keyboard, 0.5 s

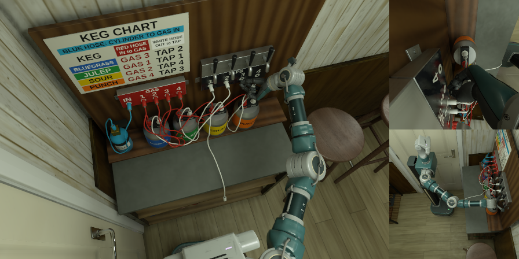R 207 935 655, -86 26 44, 21 96 -16, 0, tips 15 42 124, 23 51 125, 6 50 125, -10 41 62, -22 40 55. Base. Camera 2057, 0 91 42, 100 0 0

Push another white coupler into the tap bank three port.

> d6 r2 s22 thumb 0 1 0 index 0 -1 0 middle 0 -1 0
